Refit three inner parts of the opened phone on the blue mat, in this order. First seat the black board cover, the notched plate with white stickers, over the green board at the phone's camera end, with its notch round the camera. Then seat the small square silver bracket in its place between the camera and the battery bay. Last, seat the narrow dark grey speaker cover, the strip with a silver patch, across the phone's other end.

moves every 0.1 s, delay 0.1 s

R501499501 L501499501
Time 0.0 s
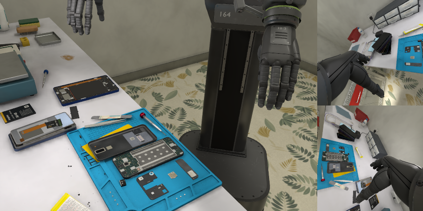C534 R460556430500600500476500403080t513490603i518589604m503590605r489590602l476588586e444537521 L548569375500600500524500597081t513510603i518411604m503410605r489410602l476412586e628511413

Rm500499500
Ri498500500m500484499r500491501l500498501
Ri496500500m500463488r500464495l502480506
Ri496500500m501454468r502447472l505455497
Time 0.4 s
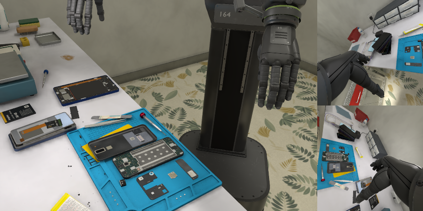C534 R460556430500600500476500403080t513490603i517589604m503579605r489583603l477586587e444537521 L548569375500600500524500597081t513510603i518411604m503410605r489410602l476412586e627511413

Rm502466464r502458456l506449473
Rm501486474r502482464l503470461
Rl502491469
Rm500499494l500500489
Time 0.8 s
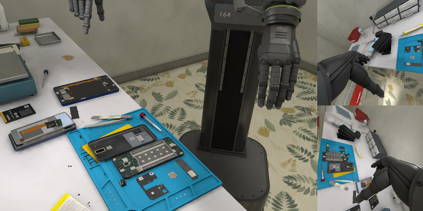C534 R460556430500600500476500403060t513490603i513588604m505537567r491533561l482532558e444537521 L548569375500600500524500597081t513510603i518411604m503410605r489410602l476412586e627511413

Ri499499500r500500496l500500496
R502501500500502500500t500506501i499494501
R504503496500503500500t500509499i499489494e499506491 Le499502500
R506504492500505500500t500512495i500490491e498506487
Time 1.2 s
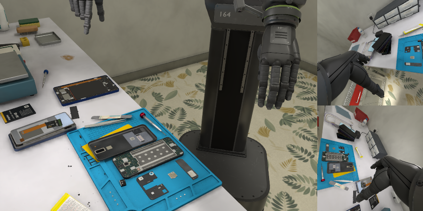C534 R460556430500600500475500403053t513493604i512582606m505536563r492533556l482533551e444538521 L548569375500600500524500597081t513510603i518411604m503410605r489410602l476412586e627511413

R508503490500505500500t500513488i501492487e498500485 Le499500500
R510505486500507501500t500510492i500497496e498495481 Le499501500
R515509476500509501500t500512498i501490499m500500498r500501498l501500498e499491471 Le500502500
R521515464500511501500t500500497i500498496m501500500r500501500l501500500e500489457
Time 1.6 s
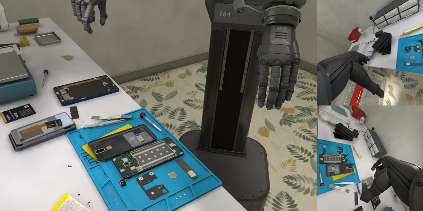C534 R463558426501600500469500405032t513509595i513571596m505536563r492533556l482533550e443539516 L548569375500600500524500597081t513510603i518411604m503410605r489410602l476412586e627511413

R525521454500513501500t500503498i500498499m501500500e502487447
R528526450500513501500t501513496i501489497m500500498r500500499l500501499e507488439
R530529448499514501500t500497499i500502498m499500500r500499500l500501500e511486438
R531531448499513501500t500495499i500505499m500500501e517484436
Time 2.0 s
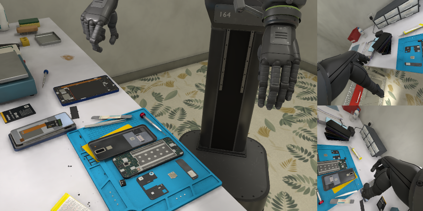C534 R471566410500600501455501410018t513518593i514561593m505536561r492534555l482533549e444535500 L548569374500600500524500597081t513510603i518411604m503410605r489410602l476412586e628511413

R531534449499513500500t499492499i499508499r500500501l500499501e523481436
R530536450499513500500e529479437
R529539451499514500500e535479438
R527541453499514501500t500499499e541483439
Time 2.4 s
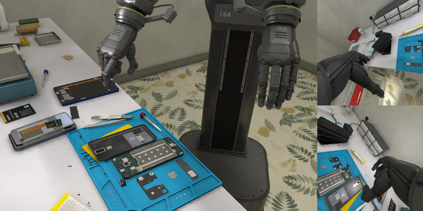C534 R480577393500600501442501419030t512510592i513569592m506536563r492534556l482533550e450528478 L548569375500600500524500597081t513510603i518411604m503410605r489410602l476412586e627511413

R525544455499513501500e544495441
R524548459499513500500e543509447
R522553464499513500500e542525451
R519556470499513500500e539533459
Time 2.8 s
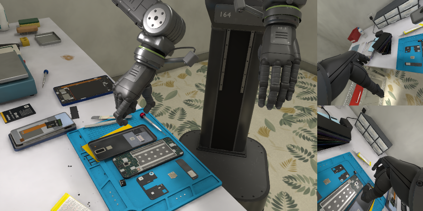C534 R488592377499600501430500429031t513509591i513569592m506536563r492534556l482532550e464525458 L548569374500600500524500597081t513510603i518411604m503410605r489410602l476412586e628511413

R515552479499513500500
R510544488499513500500
R506534495499513500500
R504525499499512499500
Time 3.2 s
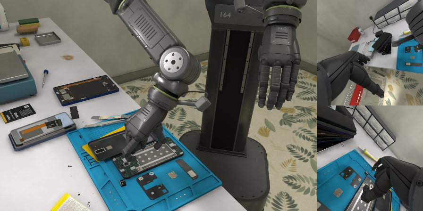C534 R492609370499600500419499441031t513509591i513569592m506536563r492534556l482532550e476535446 L548569374500600500524500597081t513510603i518411604m503410605r489410602l476412586e628511413

R502515500
R501506501500504500500
hold
R500500501500501500500
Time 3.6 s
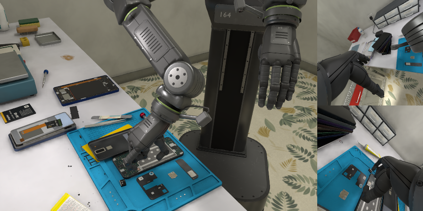C534 R493614369499600500415500448031t513509591i513569592m506536563r492534556l482532550e480539443 L548569375500600500524500597081t513510603i518411604m503410605r489410602l476412586e628511413

hold
hold
R501499501
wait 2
R501498502
R501498502
hold
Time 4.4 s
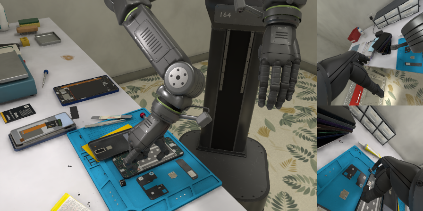C534 R493614369500600500414500449031t513509591i513569592m506536563r492534556l482532550e480540443 L548569375500600500524500597081t513510603i518411604m503410605r489410602l476412586e628511413

hold
R502505499
R503512497
R504516496
R504517496
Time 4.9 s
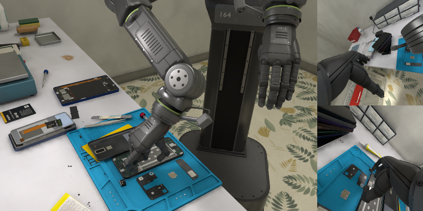C534 R493616369500600500414500449031t513509591i513569592m506536563r492534556l482532550e481541443 L548569375500600500524500597081t513510603i518411604m503410605r489410602l476412586e628511413

R503514498
R501511499
R501508500
R500506501
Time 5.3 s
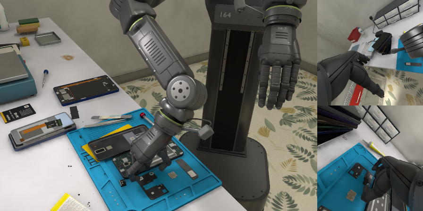C534 R494621368500600500414500449031t513509591i513569592m506536563r492534556l482532550e483544442 L548569374500600500524500597081t513510603i518411604m503410605r489410602l476412586e628511413

R500503501
hold
hold
hold
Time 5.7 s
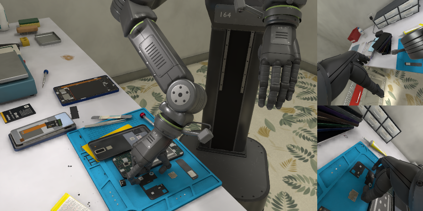C534 R494623368500600500414500449031t513509591i513569592m506536563r492534556l482532550e484545441 L548569375500600500524500597081t513510603i518411604m503410605r489410602l476412586e628511413

R501500501
R501501501
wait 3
R500500501
R500501501
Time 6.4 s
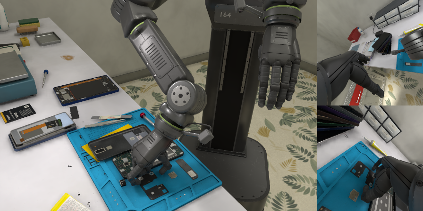C534 R494623367500600500414500449031t513509591i513569592m506536563r492534556l482532550e484546441 L548569375500600500524500597081t513510603i518411604m503410605r489410602l476412586e628511413

hold
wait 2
R500500501
R500501501
hold
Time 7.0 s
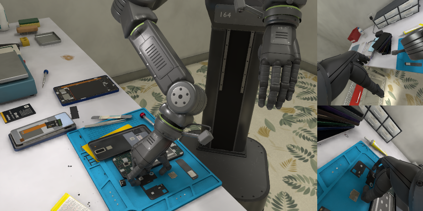C534 R494624367500600500414500449031t513509591i513569592m506536563r492534556l482532550e484546441 L548569375500600500524500597081t513510603i518411604m503410605r489410602l476412586e628511413

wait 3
R501501501
Rt500503500i500498500
Rt501505500i501496500
R500501501
Rt501505500i501495500
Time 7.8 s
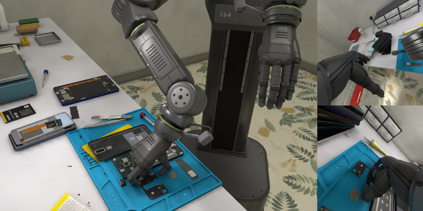C534 R494624367500600500414500449029t513511591i513568592m506536563r492534556l482532550e484546441 L548569375500600500524500597081t513510603i518411604m503410605r489410602l476412586e628511413

Rt501503500i500499500
Rt500503499i500496499m500500499r500500499l500501499
Rt500506499i500493499m500500497r500500497l501500498
Rt500508499i501491498l501500498
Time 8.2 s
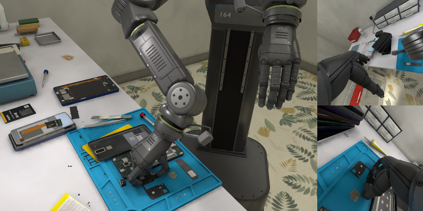C534 R494624367500600500414500449024t513514591i513566591m506536562r492534555l482533550e484546441 L548569375500600500524500597081t513510603i518411604m503410605r489410602l476412586e628511413

Rm500500497r500500497l501500498
Rt500508498m500500497l501500498
Rr500500498l500500498
Rm500500497r500500498l500500498
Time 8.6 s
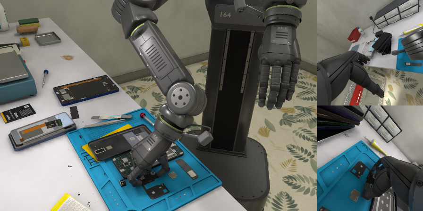C534 R494624367500600500414500449024t513514591i513566591m506537558r492533552l483533547e484546441 L548569375500600500524500597081t513510603i518411604m503410605r489410602l476412586e628511413

hold
Rm500500497r500500498l500501498
hold
R500498501
R500493501m500501499r500501499l500501499
R499486503
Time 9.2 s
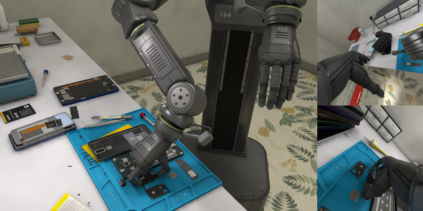C534 R494624367499600500414500449024t513514591i513566591m506537554r492533549l482534544e484546441 L548569375500600500524500597081t513510603i518411604m503410605r489410602l476412586e628511413

R496480506
R487480514
R476484524m500500499r500501499l500501499
R469492531500499500500
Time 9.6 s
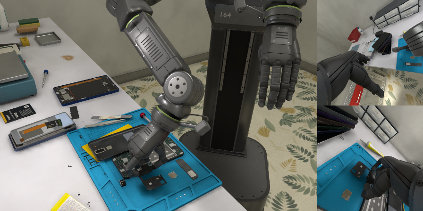C534 R492618370499600500414499449024t513514591i513566591m506538553r492534548l482535544e481543443 L548569374500600500524500597081t513510603i518411604m503410605r489410602l476412586e628511413

R469499531
R474504526
R481508519r499501499
R488509512
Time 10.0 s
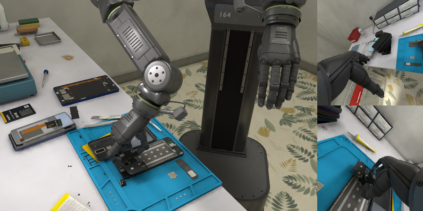C534 R482618380500600500415499448024t513514591i513566591m506537552r492535547l482536543e470539451 L548569375500600500524500597081t513510603i518411604m503410605r489410602l476412586e628511413

R494510507500499500500
R498508504
hold
R501501501
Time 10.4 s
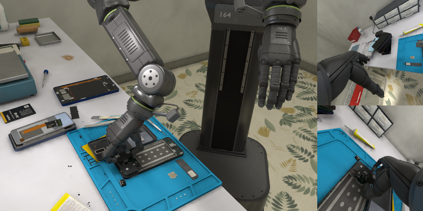C534 R479621382500600500415500447024t513514591i513566591m506537552r491536547l482536543e467541453 L548569375500600500524500597081t513510603i518411604m503410605r489410602l476412586e628511413

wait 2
R501500500
R500501500
R500501500
hold
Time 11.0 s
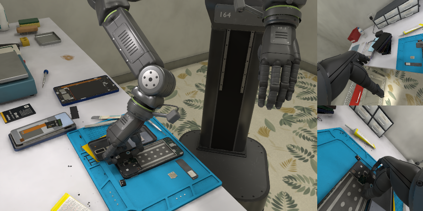C534 R479622382500600500415500447024t513514591i513566591m506537552r491536547l482536543e467541453 L548569375500600500524500597081t513510603i518411604m503410605r489410602l476412586e628511413

hold
hold
Rt500504499i500495499
Rt501500500i500499500
Rt500499500i500501500
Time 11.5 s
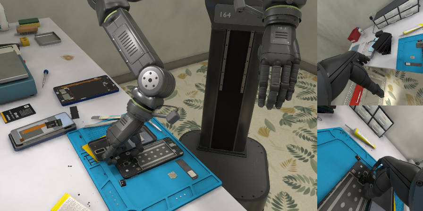C534 R479622382500600500415500447024t513514591i513566591m506537552r491536547l482536543e467541453 L548569375500600500524500597081t513510603i518411604m503410605r489410602l476412586e628511413

Rt499498500i500502500
Rt498497500i500503500m500500501
Rt499497500i500503500m500499505r500500501l500500502
Rt500497500m500498506r500498505l500499503
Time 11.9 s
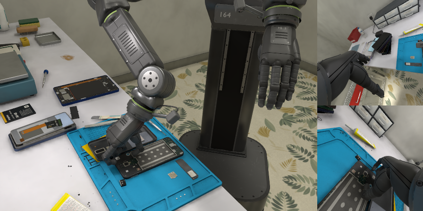C534 R479622382500600500415500447027t512512591i513567591m506537553r491536547l482536543e467541453 L548569375500600500524500597081t513510603i518411604m503410605r489410602l476412586e628511413

Rm500499506r500499504l501498505
Rm500500505r500499505l500499503
Rr500500504
Rr500499504l501499503
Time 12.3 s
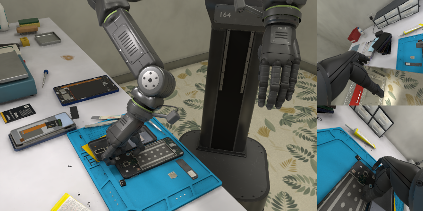C534 R479622382500600500415500447030t513510591i513569591m506536560r491534552l482534547e467541453 L548569375500600500524500597081t513510603i518411604m503410605r489410602l476412586e628511413

Rr500500502
Rm500500501
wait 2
R502496500
R504493500t501502500i500497500
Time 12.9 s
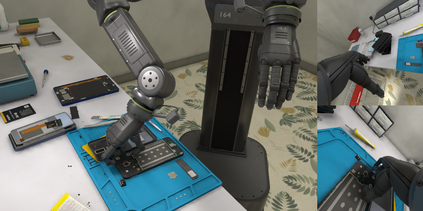C534 R479622382500600500415500447030t513510591i513569591m506536562r491534555l482533550e467541453 L548569375500600500524500597081t513510603i518411604m503410605r489410602l476412586e628511413

R508490498t501508500i500492500
R513490497500501500500t501508500i500495500
R520490494t500504499i500497499m500500499l500500499
R528491491t500498500i500498500m500501500l500500501
